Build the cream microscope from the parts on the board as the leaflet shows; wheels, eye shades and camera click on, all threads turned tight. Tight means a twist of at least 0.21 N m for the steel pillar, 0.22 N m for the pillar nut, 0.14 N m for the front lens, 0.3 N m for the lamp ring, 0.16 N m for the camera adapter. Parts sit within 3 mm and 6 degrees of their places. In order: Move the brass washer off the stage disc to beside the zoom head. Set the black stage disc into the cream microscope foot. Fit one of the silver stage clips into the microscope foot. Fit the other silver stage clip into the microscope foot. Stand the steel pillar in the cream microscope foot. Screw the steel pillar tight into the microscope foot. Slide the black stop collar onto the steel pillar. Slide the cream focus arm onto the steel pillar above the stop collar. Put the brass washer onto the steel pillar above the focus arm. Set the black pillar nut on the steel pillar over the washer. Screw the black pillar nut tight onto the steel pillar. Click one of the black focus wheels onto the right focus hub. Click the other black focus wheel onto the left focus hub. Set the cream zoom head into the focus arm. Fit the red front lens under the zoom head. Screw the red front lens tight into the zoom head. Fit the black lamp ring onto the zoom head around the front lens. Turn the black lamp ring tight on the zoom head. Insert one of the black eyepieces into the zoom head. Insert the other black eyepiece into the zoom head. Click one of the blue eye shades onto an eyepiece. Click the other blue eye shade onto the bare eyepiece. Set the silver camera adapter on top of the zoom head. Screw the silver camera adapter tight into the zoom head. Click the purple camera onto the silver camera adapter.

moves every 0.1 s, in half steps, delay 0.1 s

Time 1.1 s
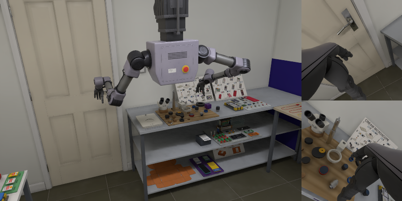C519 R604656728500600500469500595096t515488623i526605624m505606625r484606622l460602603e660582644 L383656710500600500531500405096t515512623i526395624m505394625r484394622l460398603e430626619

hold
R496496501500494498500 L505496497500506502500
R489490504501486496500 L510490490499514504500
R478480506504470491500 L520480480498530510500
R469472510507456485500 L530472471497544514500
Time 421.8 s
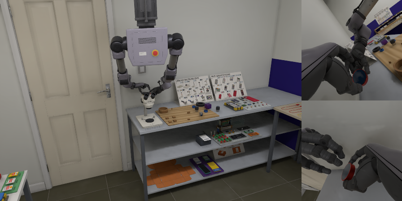C519 R484678804421556474477513596028t515518624i523576626m505545563r488543556l472540551e532610723 L476668801555582516423557472064t515493624i524414625m505414625r489460566l473462559e433613714

B503512500
hold
hold
hold
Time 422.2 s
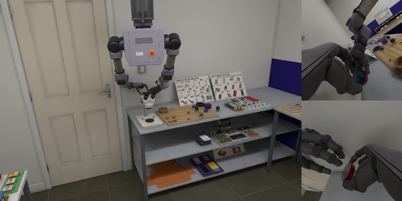C519 R481678805422556474477513596028t516518625i523576626m505545563r488543556l472540551e529610723 L473668801555582516423557472064t515493624i524414625m505414625r489460566l473462559e430613715

hold
hold
R504504480499504504500 L499478494498498498500t500503500i500497500m500497500
R509508453500508508500 L497454485495498495500t500506500i501493500m500494500
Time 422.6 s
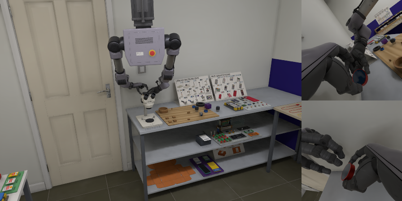C519 R482678802420555475478513597028t516518625i523576626m505545563r488543556l472540551e529611721 L473664801555582516424557471066t515494624i524413626m505412625r489460566l473462559e431614713

R517514414501514515500 L494424470492496490500t500510500i501490500m500491500
R524514391502520521500 L494398460489492484500t500511500i501489500m500489500
R527516377502522523500 L491392441484490476500t500510500m500490500
R525516375503524525500 L489402424477488471500i501494500
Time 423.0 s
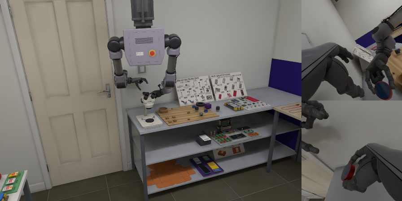C519 R486681782412545486489510599028t516518625i523576626m505545563r488543556l472540551e533621692 L472645792563576512432563462090t515506624i525401626m505401626r489460566l473462559e429619699

R525514375503524525500 L486418409472484466500t500503500
R528516371503524525500 L484430395469482459500
R526516373502524523500 L484450385468482455500m500499500
R526516373502524523500 L482464378467480452500
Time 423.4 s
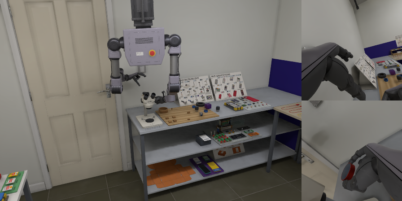C519 R492683755404529503506507600028t516518625i523576626m505545563r488543556l472540551e540621664 L469629770581558508457568441095t515508624i526398625m505398626r489460566l473462559e420622673

R526516373502524523500 L481486372465478450500
R525516375502524523500 L483502372463478450500
R525516375500524522500 L485520373463478452500
R526516373500524522500 L485536373463478452500
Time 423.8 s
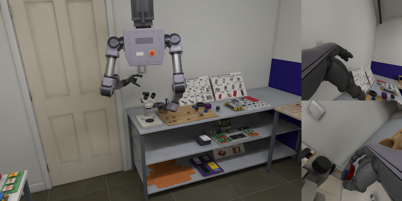C519 R497686728403514521522509597028t516518625i523576626m505545563r488543556l472540551e547615646 L466628742595528511492558419096t515509624i526398626m505397626r489460566l473462559e408612640

R523516378500522522500 L484554378464480454500
R512514392500522520500t502518496 L484566385466480458500
R484508438501514515500 L487580393469482461500
R456504485501506506500 L490594406472486466500
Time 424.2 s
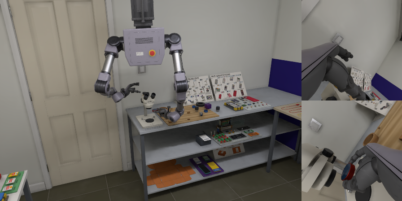C519 R499688707406501535535514593028t515518624i523576626m505545563r488543556l472540551e546613640 L464641716597501523521534408096t515509624i526398626m505398626r489460566l473462559e409601622

R447500520 L499598434481490474500
R453500521 L509594453486492481500
R460500516 L525560478492496490500
R469500514 L533520500
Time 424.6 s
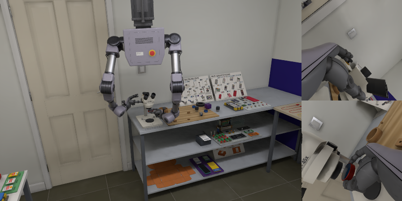C519 R489688710407500536535514593027t515518624i523576626m505545563r488543556l472540551e539614642 L465658706595489530532520407096t515509624i526398626m505398626r489460566l473462559e419605625

R482500509 L521504506
R494500501
L500500500
R500500500
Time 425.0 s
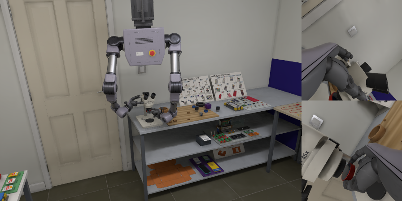C519 R486688711407500536535514593027t515518624i523576626m505545563r488543556l472540551e538614642 L468658707595490530531520407096t515509624i526398626m505398626r489460566l473462559e421606625

L502500500
L512500502
L521498506
L531496510
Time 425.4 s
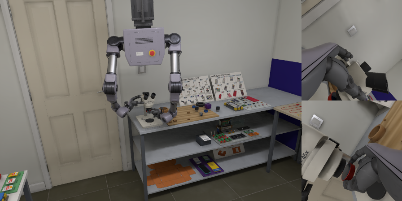C519 R486688711407500536535514593027t515518624i523576626m505545563r488543556l472540551e538614642 L471658708595490530531520407096t515509624i526398626m505398626r489460566l473462559e423606625

L533496511
L531496510498500498500
L525498509
L513498505
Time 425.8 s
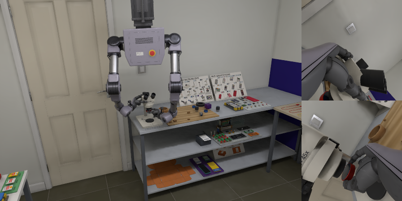C519 R486688711407500536535514593027t515518624i523576626m505545563r488543556l472540551e538614642 L477657710595489530531519407096t515509624i526398626m505398626r489460566l473462559e429607626

hold
hold
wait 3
L502502498r500501501
hold
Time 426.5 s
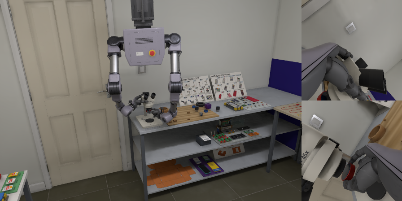C519 R486688711407500536535514593027t515518624i523576626m505545563r488543556l472540551e538614642 L478657710595489530531519407096t515509624i526398626m505398626r489460566l473462559e430607626

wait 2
Lt500496501i500499500m500503500
Lt500494501m500504500r500499499
Lt500495500m500504500
Lt500497500m500504500
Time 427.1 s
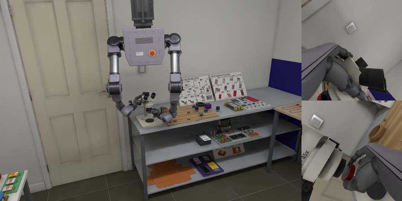C519 R486688711407500536535514593027t515518624i523576626m505545563r488543556l472540551e538614642 L478657710595489530531519407090t515504625i526397625m505401626r489460566l473462559e430607626

Lt500498500m500504500
Lt500496500m500504500
Lm500505500
Lm500505500
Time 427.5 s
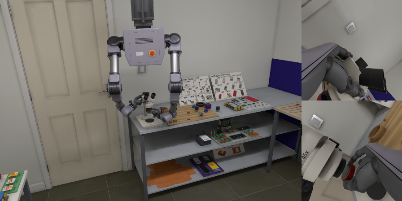C519 R486688711407500536535514593027t515518624i523576626m505545563r488543556l472540551e538614642 L478657710595489530531519407084t515500625i526397625m505405626r489460566l473462559e430607626

Lt500497500m500505500
Lt500497500m500505500
Lt500494501i500503501m500503500
Lt501476500i499512503m500511499r500500498l500500498
Lt502460495i499520504m500520497r500500497
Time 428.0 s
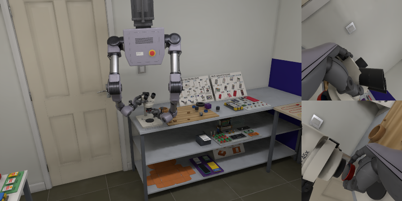C519 R486688711407500536535514593027t515518624i523576626m505545563r488543556l472540551e538614642 L478657710595489530531519407078t515497625i525399626m505409626r489460565l473462559e430607626

Lt503455492i499522504m500523496l500500497
Lt503455492i499521503r500500497
Li499520503r500500497l500500498
Lm500523495l500500498
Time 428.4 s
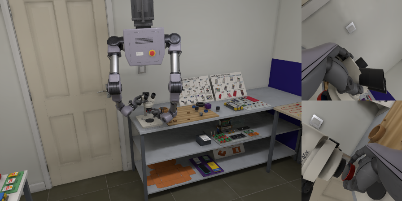C519 R486688711407500536535514593027t515518624i523576626m505545563r488543556l472540551e538614642 L478657710595489529531518407075t515496625i525402627m505410626r489460561l473462556e430607626

Lt502455491i499519502r500500497l500500498
hold
R500498500500502502500 Li499518502r500499497l500499498
R502496498499504504500
R503494496499510504500 Li499515502r500499498l500499498
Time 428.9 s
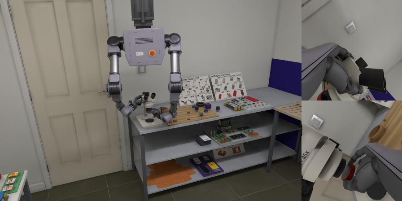C519 R486688711407499536536514592027t515518624i523576626m505545563r488543556l472540551e538614642 L478657710595489529531518407074t515496625i525404627m505410625r488459558l473462553e430607626

R501494496500518502500
R499494496500520500500
R498492498500512500500 Li499515502r500499499l500499499
R498492500500506500500
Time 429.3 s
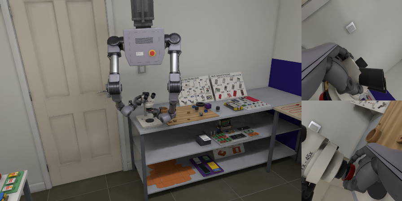C519 R487686711412499547546515587027t515518624i523576626m505545563r488543556l472540551e535613640 L478657710595489529531518407074t515496625i525404627m505410625r488458556l473461552e430607626

hold
hold
hold
R502498500
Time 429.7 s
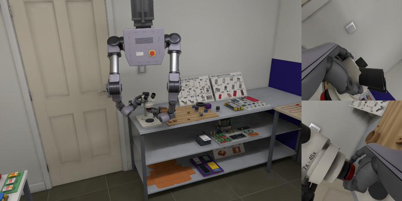C519 R487685711413499548548515587027t515518624i523576626m505545563r488543556l472540551e535613639 L478657710595489529531518407074t515496625i525404627m505410625r488457556l472460551e430607626

R502496500
R500494500
R500492500502500500500
R500494500 Li500515503m500523496
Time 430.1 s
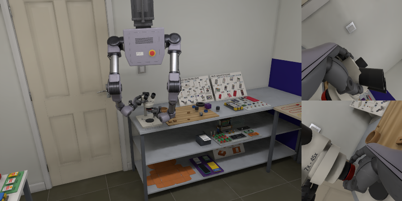C519 R487684711412498548548514587027t514518624i523576626m505545563r488543556l472540551e535612638 L478657710595489529531518407074t515496625i525404627m505410625r488457556l472460551e430607625

R500496502 Li500515503
Rt505517497 Li500516503
Li500519503
Li500519503
Li500519503
Li500518503
R500496502 Li500517503
Li500518503
R500496500 Li500519503
Li500519503
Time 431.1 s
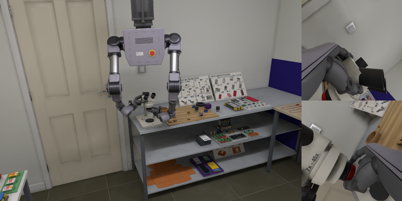C519 R487684711412498548548514587027t514518624i523576626m505545563r488543556l472540551e535612638 L478657710595489529531518407075t515496625i525401627m505410625r488457556l472460551e430607625

R500500500 L500500500500500500500i500518503
Li500517503
Li500517503
Li500518503
Li500518503
Li500518503
Rt506521496i498479495 Li500517503
R500496502t507534490i497467488m500500501r500500501l500499501 Li500517503
R500494502500498500500t508542484i497459482 Li500518503
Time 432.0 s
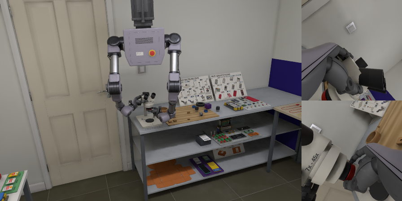C519 R487684711412498548548514587027t514518624i523576626m505545563r488543556l472540551e535612638 L478657710595489529531518407076t515496625i525400626m505410625r488457556l472460551e430606625

R501496504500482500500t508543484 Li500518503
R502496509500464500500t509544483i497458481m500500499r500500499l500501500 Li500518503
R504496513502448500500 Li500517503
R503496515502438500500 Li500517502
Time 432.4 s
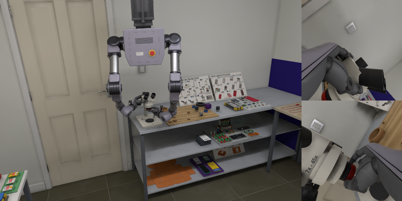C519 R487684711405498531531515594026t513519624i523575625m505545563r488543556l472540551e540613640 L478657710595489530531518407075t514496625i525401627m505410625r488457556l472460551e430606625

R503496517500434500500 Li500517503
R499496516500434500500 Li500517503
R496496518502430500500 Li500515502
R496496518502432500500 Li500518503
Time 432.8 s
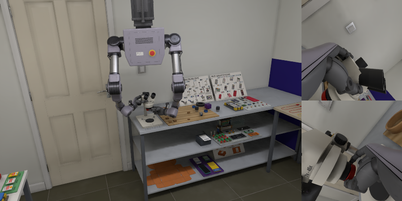C519 R487684712402498482482515597026t513520624i523575625m505545563r488543556l472541551e544618654 L478657710595489530531518407076t514496625i525400626m505410625r488457556l472460551e430606625

R495498515500432500500 Li500518503
R491498514500430500500 Li500518503m500522496
R489498514502430500500 Li500518503
R487496512502432500500 Li500518503
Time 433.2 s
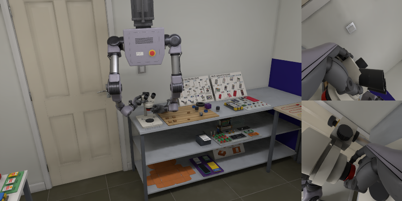C519 R487684713423498436436515576026t513519624i523575625m505545563r488543556l472541551e540622677 L478657710595489530531518407076t514497625i525400626m505410625r488457556l472460551e430606625

R490496508502452500500t511543483i497457481 Lt504454492i500517503
R493496505502472500500 Li500517503
R495496503502482502500 Li500517503
R495496503500484502500 Li500517503
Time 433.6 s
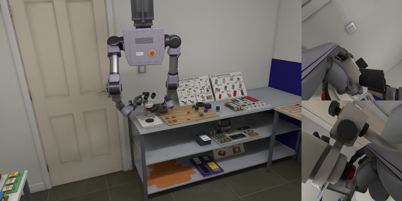C519 R486684714447498415416515553026t513519624i523575625m505545563r488543556l472541551e535621692 L478657710595489530531518407076t514497625i525400626m505411626r488457556l472460551e430606625

R495498503500486500500 Li500517503
R496498501502486500500 Li500517503
R496496501502490502500 Li500517503
R498496502500496502500 Li500516503
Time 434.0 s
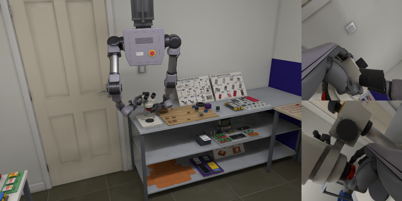C519 R486684714456498410411514544026t514519624i523575625m505545563r488543556l472541551e533620698 L478657710595489530531518407076t515497625i525401626m505411626r488457556l472460551e430606625

Li500516503
Li500516503
Li500516503
R498500500 Li500515502
R498502500 Li500515502
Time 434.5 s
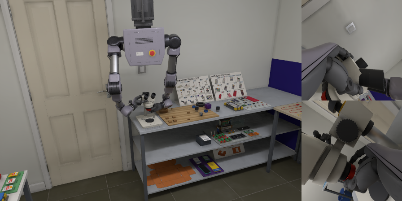C519 R486684714456498410411514543026t514519624i523575625m505545563r488543556l472541551e532620699 L478657710595489530531518407076t515497625i525401626m505411626r488457556l472460551e430606625

R500502502 Li500516503
R500502502 Li500517503
Li500516503
Li500515502
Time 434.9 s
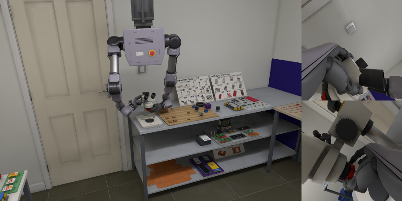C519 R486684714457498410411514543026t515519624i523575625m505545563r488543556l472541551e532619701 L478657710595489530531518407075t515496625i525402627m505410625r488457556l472460551e430606625

Li500515502m499522496
Li500515502m499523496
Rt508536489i497465487 Li500513502m499523496
R498502500500504498500t503515497i498486497 Li501513502m499524496
R500502498502510498500t500499500i500501500 Li501513502
R503502495502530498500 Li501513502m499523496
